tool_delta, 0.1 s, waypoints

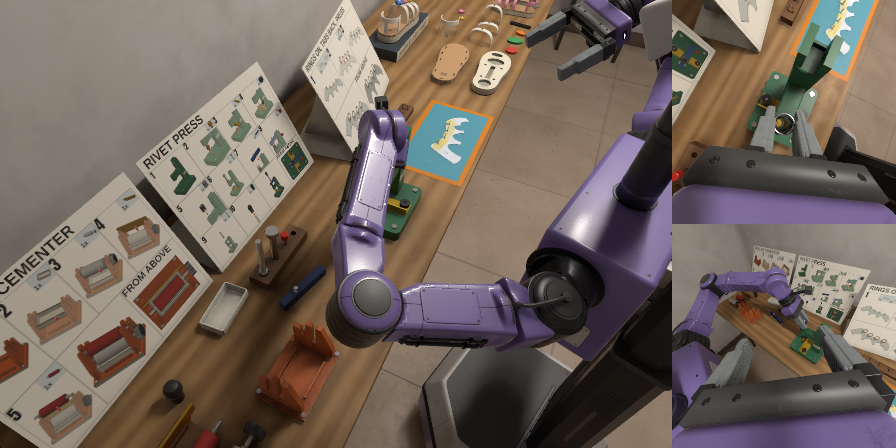R 378 444 791, -85 46 -24, -30 -6 95, 94. L 108 711 798, 11 84 53, 98 0 -21, 26. Base. Camera 1649, 0 75 66, 100 0 0

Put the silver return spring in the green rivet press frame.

R500500500 L499500503500500500490 B499500500
